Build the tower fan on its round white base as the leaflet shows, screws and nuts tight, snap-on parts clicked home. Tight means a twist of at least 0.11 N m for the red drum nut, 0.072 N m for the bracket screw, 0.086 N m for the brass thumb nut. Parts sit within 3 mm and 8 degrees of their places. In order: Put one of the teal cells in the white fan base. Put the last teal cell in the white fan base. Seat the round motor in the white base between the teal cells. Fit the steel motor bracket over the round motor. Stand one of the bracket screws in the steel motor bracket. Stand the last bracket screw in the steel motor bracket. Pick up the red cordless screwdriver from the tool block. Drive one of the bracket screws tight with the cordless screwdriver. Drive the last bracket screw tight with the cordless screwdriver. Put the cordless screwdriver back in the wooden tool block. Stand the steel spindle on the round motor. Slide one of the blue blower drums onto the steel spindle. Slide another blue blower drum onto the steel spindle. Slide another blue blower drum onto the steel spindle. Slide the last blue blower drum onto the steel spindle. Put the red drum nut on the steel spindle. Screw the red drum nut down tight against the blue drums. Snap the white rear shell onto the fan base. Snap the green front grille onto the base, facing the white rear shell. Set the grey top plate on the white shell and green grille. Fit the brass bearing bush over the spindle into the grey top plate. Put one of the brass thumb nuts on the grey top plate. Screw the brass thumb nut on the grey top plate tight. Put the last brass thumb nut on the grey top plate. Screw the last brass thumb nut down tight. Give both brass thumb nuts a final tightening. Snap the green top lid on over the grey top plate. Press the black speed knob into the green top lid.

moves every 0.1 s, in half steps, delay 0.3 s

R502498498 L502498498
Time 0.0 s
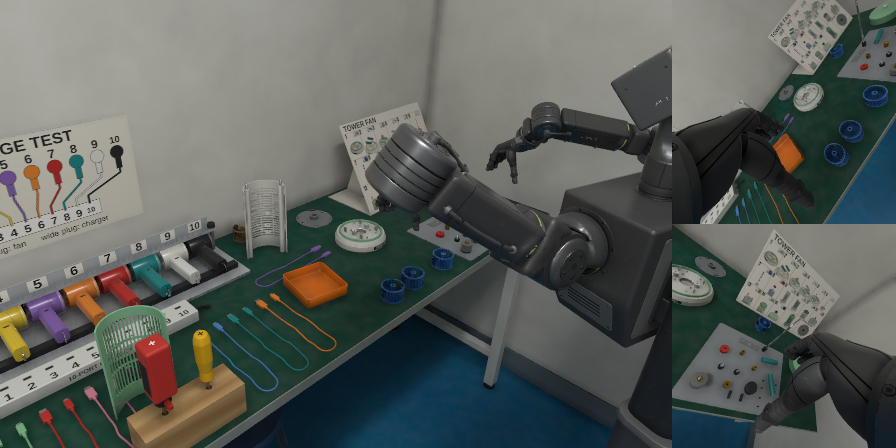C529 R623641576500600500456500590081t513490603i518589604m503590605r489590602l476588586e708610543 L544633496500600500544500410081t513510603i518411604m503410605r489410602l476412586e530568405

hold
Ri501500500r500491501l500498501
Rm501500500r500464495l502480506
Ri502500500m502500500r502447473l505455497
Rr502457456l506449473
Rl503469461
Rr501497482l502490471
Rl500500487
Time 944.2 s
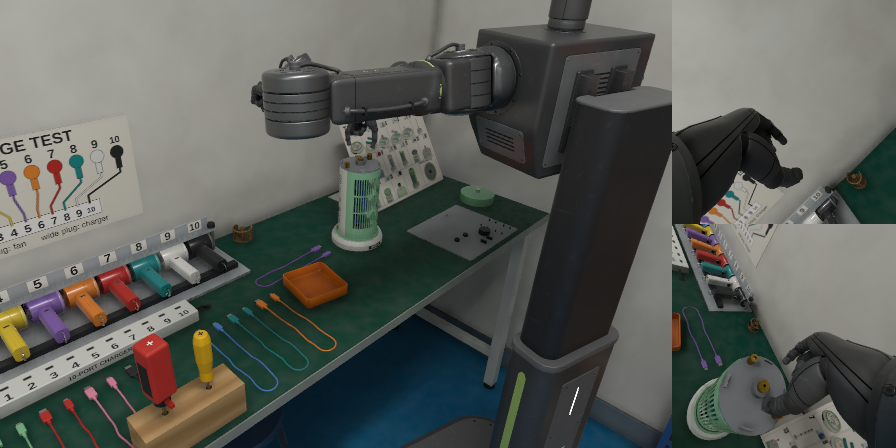C529 R526624583500600500404500528033t513508605i513571605m505537562r491534555l482533550e623571587 L470591536476591535550542425023t513485604i513436605m506463562r492467555l482467550e492553427

Rt500499500m500500501r500500501
Rt500504500i500495500m500500499r500500499l500500499
R504498500t500501500i500498500m500500499r499500500l500499500
Rt500503500i500497500r499500500
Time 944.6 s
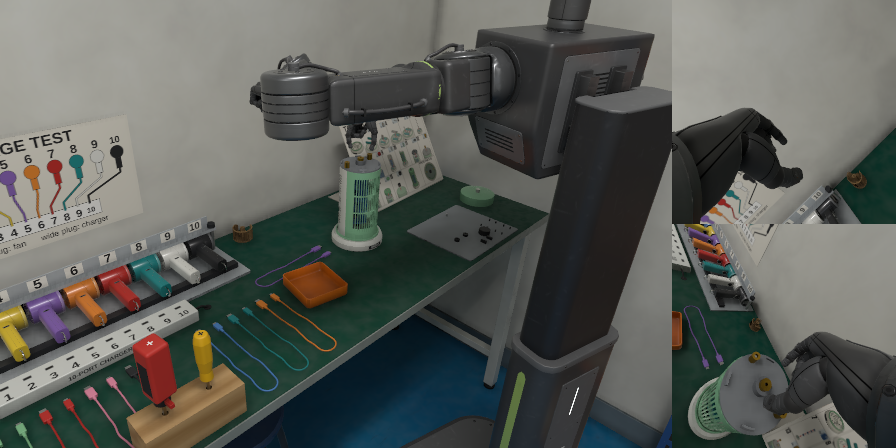C529 R526625583501600499404501528030t513510605i513569606m505536562r492534556l482533550e623572587 L470591536476591535550542425023t513485604i513436605m506463562r492467555l482467550e492553427

R502508498t500500499i500501500m500500501r500500501l500500501
R504526498502498502500
R504542498
R504546500
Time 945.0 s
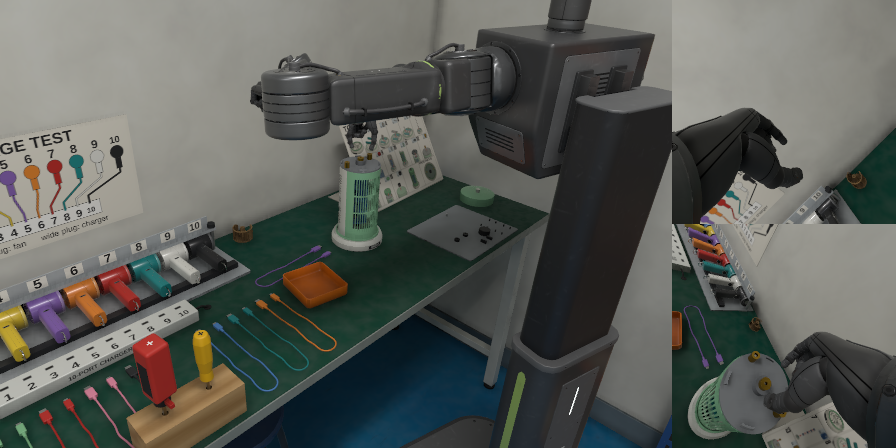C529 R526625583500600499404501528026t513512605i513566606m505536562r491534555l482532550e623572587 L470591536476591535550542425023t513485604i513436605m506463562r492467555l482467550e492553427

R504542498t500500501
R504534498
R504526498
hold
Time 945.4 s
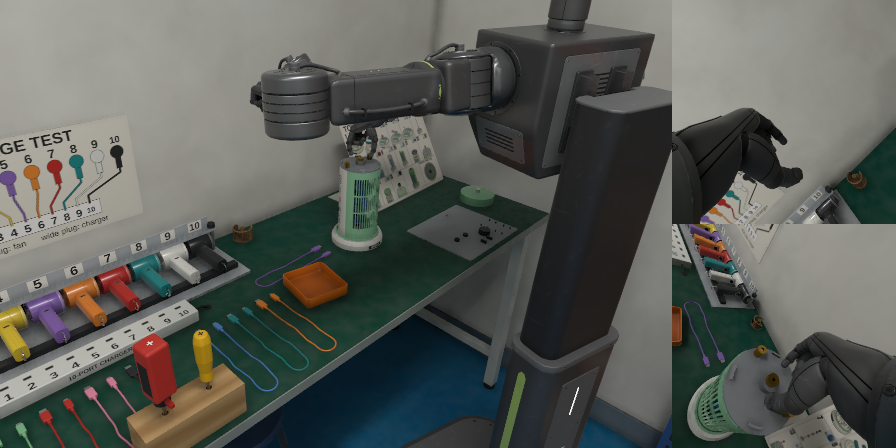C529 R526631583500600500404500527027t513512604i513566606m505536563r492534556l482533551e623575586 L470591536476591535550542425023t513485604i513436605m506463562r492467555l482467550e492553427

hold
hold
Rt500503500i500497500
Rt500505500i500495500
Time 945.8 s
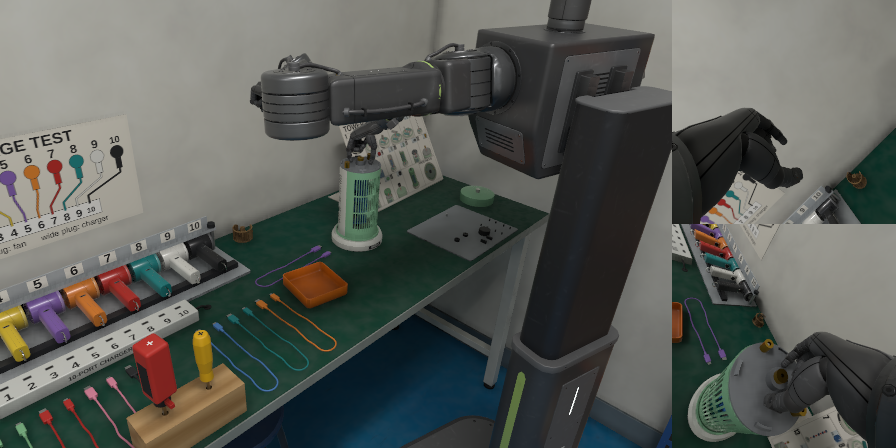C529 R526635583500600500404500527027t513512605i513566606m505536563r492534556l482533551e623577585 L470591536476591535550542425023t513485604i513436605m506463562r492467555l482467550e492553427

hold
Rt500505500i500494500
Rt500505500i500493500
Rt500505500i500493500
Rt500506499i500492499
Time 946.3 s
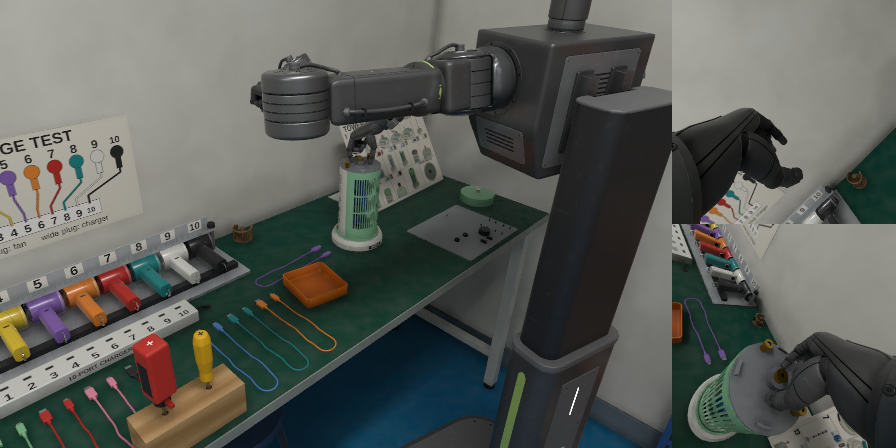C529 R526635583500600500404500527022t513515605i513563606m505536563r492534556l482533551e623578585 L470591536476591535550542425023t513485604i513436605m506463562r492467555l482467550e492553427

Rt500506499i501492499
Rt500502499i501496499
Rt500506499i501492498m500500499r500500499l500500499
Rt501511498i502488497m500500497r500500497l500500498
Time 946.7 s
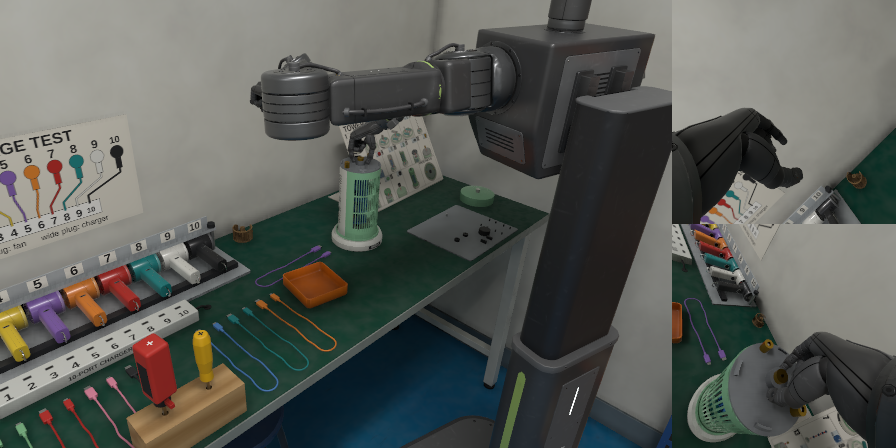C529 R526635583499600500404499527014t513520605i512557606m505536563r492534556l482533551e623578585 L470591536476591535550542425023t513485604i513436605m506463562r492467555l482467550e492553427

Rt501513497i502486496l501500498
Rm500500497l501500498
Ri502486496m500500497r500500498l501500498
Rr500500498
Rm500500497r500500498l500500498
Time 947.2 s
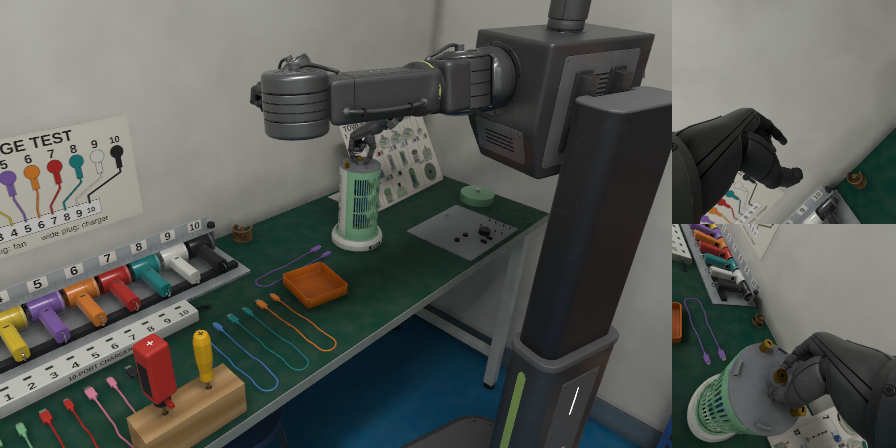C529 R526635583499600500404499527013t513521605i513556606m505536561r492534554l482533549e623578585 L470591536476591535550542425023t513485604i513436605m506463562r492467555l482467550e492553427

hold
Rm500500497r500500498l500500498
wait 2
Rm500501499r500501498l500501498
hold
R502498498
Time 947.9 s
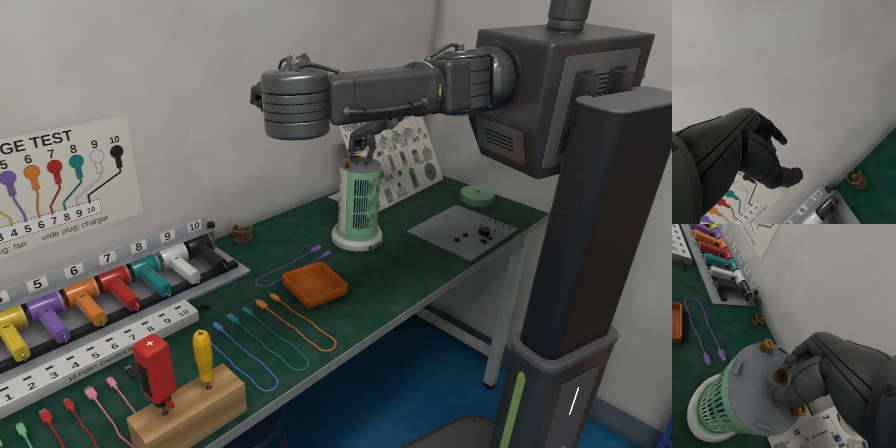C529 R526635583499600500404499527012t513521604i513556605m505537554r492533549l482533545e623578585 L470591536476591535550542425023t513485604i513436605m506463562r492467555l482467550e492553427

hold
R502496498m500500499r499501499l500501499
Rt501508498i501490498
R504494498t501505499i500493499m500500501r500501500l500501500
Rm500500502r500500501l500500502
Rt501506499i501493498r500500502
Rt501507499i501492498m500500502
Rt501508498i501491497m500500501
Rt501509498i501490497
Rt501510498i502489497m500500499r500501499l501500499
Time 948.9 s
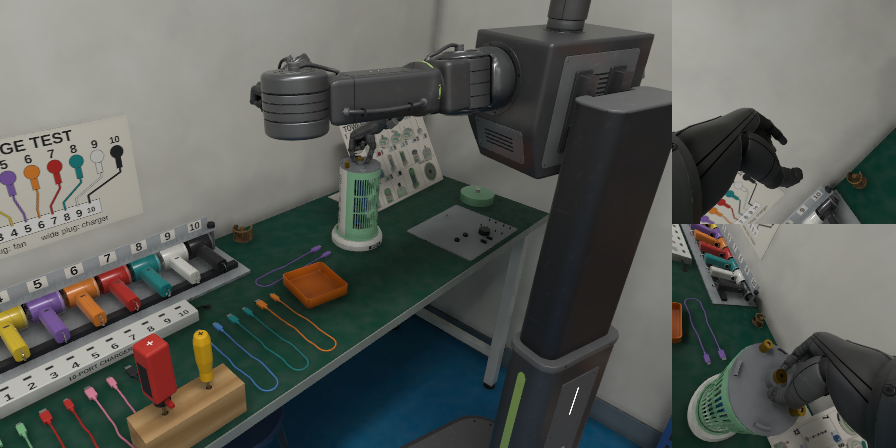C529 R526635583500600500404500527014t513521605i512556606m505537554r492535549l482535544e623577585 L470591536476591535550542425023t513485604i513436605m506463562r492467555l482467550e492553427

Rt501511497i502487497m500500498r500501498
Rt501513497i502486496l500500499
hold
Rm500501499l500500499
hold
hold
R502494498
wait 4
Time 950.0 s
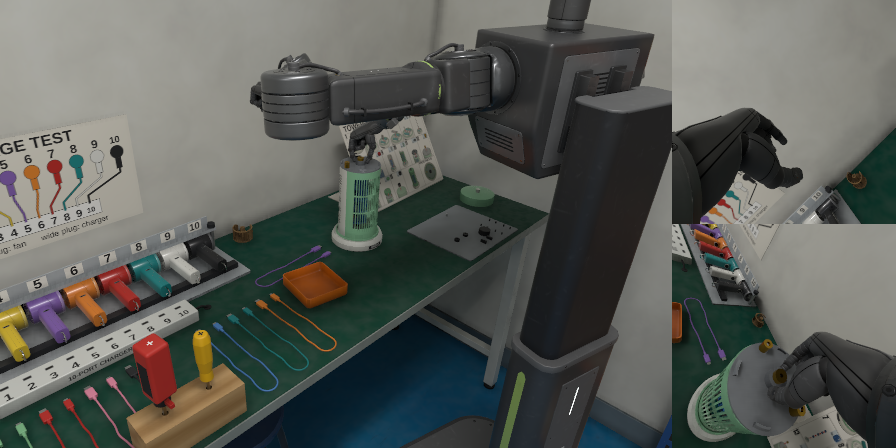C529 R526635583500600500404500527013t513521605i512556606m506538553r492536547l482535543e623577585 L470591536476591535550542425023t513485604i513436605m506463562r492467555l482467550e492553427

hold
hold
R504496498
R504498498
R504500498
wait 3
Rt501508498i501492498
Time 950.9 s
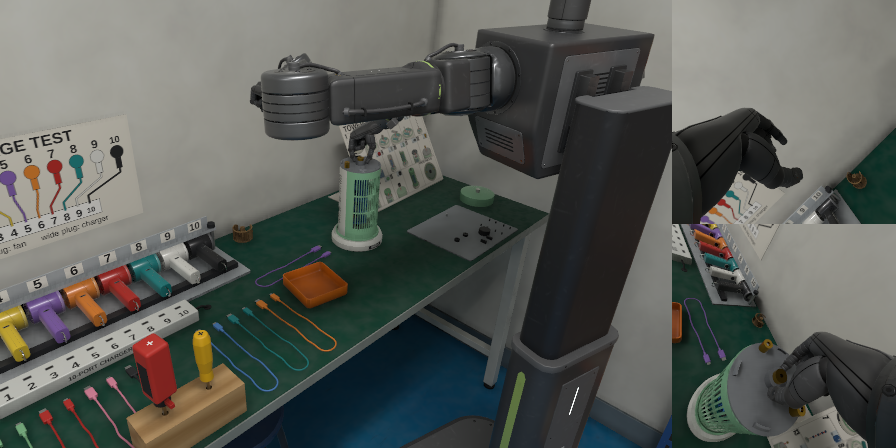C529 R526635583500600500404500527013t513521605i512556605m506538553r492536547l482535543e623577585 L470591536476591535550542425023t513485604i513436605m506463562r492467555l482467550e492553427

Rt500503499i500497499
Rt500499500i500501500
Rt500499500i500501500
Rt500498500i500501500
Rt500498500i500502500
Rt500495500i500506500m500499501r500499501l500500501
Ri500506500m500499505r500499504l501498502
Rr500499503l500499503
Rm500500505r500498503
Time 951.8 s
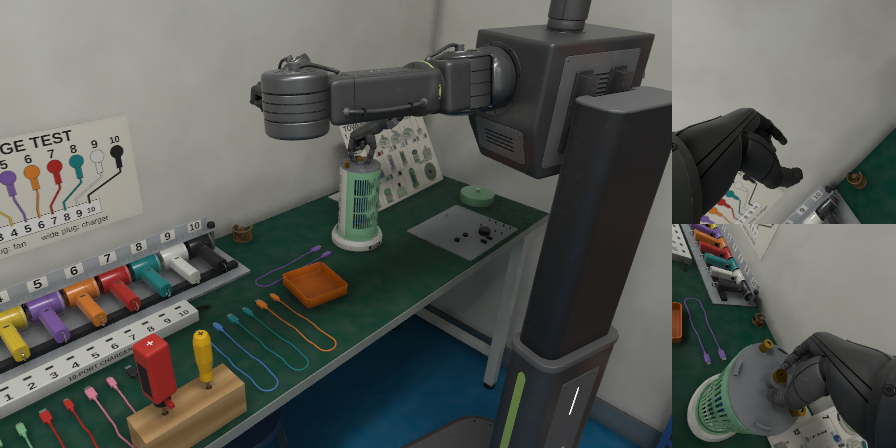C529 R526635583500600500404500527018t512518605i512559606m506538553r492536547l482535543e623578585 L470591536476591535550542425023t513485604i513436605m506463562r492467555l482467550e492553427

Rm500500505r500499504l500499505
hold
Rm500500503r500501503
Rr500500502
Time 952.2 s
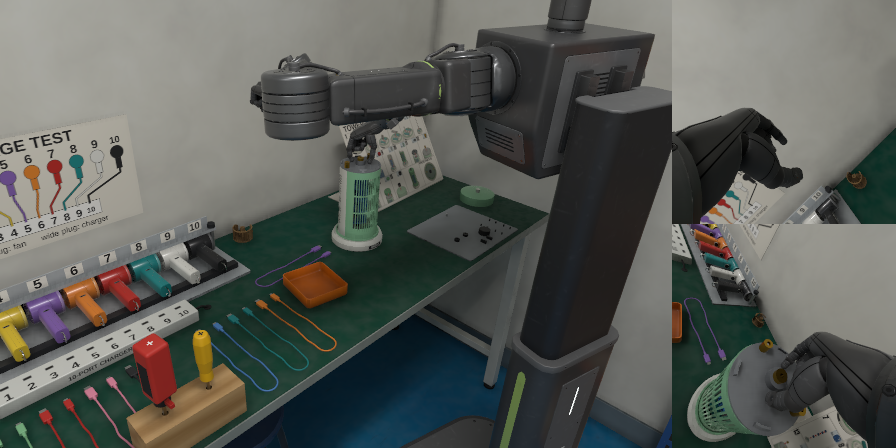C529 R526635583500600500404500527024t512515605i512564606m506537558r492534551l482534546e623578585 L470591536476591535550542425023t513485604i513436605m506463562r492467555l482467550e492553427

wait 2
R502494498
R502472498
R508448501
R532440516500506500500
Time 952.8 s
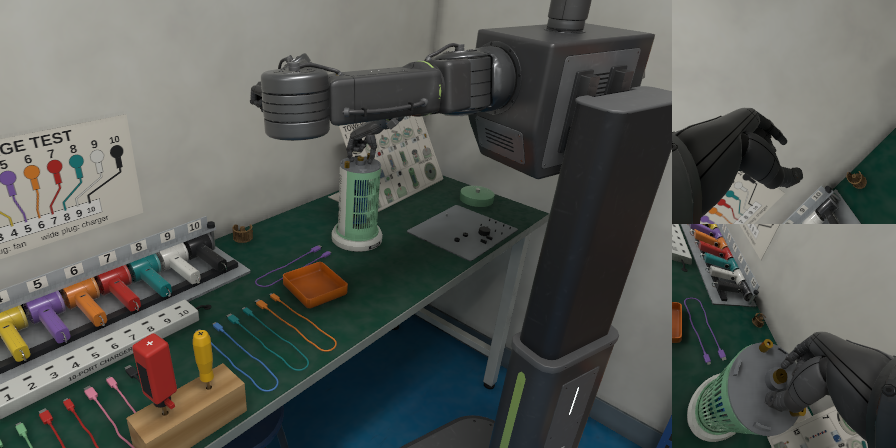C529 R526635583500600500404500527024t512514605i512565606m506537562r492534555l482532550e623578585 L470591536476591535550542425023t513485604i513436605m506463562r492467555l482467550e492553427

R560448535500514500500e553470526
R592466557500522500500e581478530
R612482572500528500500e599482528
R626494579498532500500e610488523
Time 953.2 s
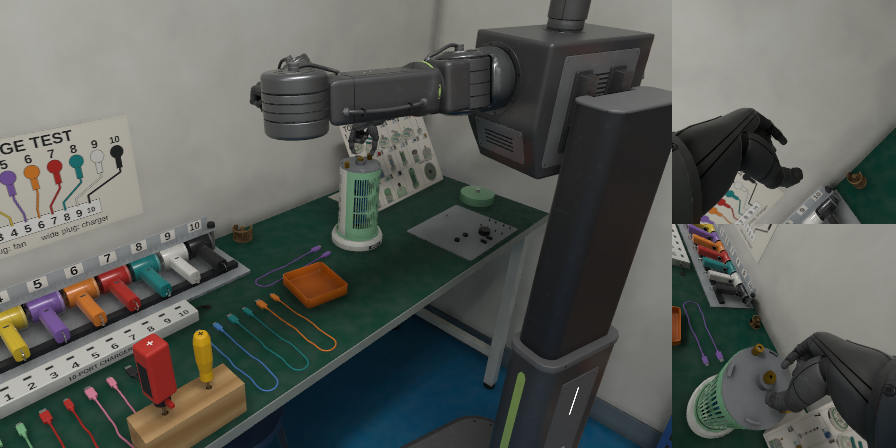C529 R527629584500600500404500528024t512514605i512565606m506537562r492534555l482532550e625575586 L470591536476591535550542425023t513485604i513436605m506463562r492467555l482467550e492553427

R629498582498532500500
R631498582500534498500
R631498582500534498500
R633500582500534498500
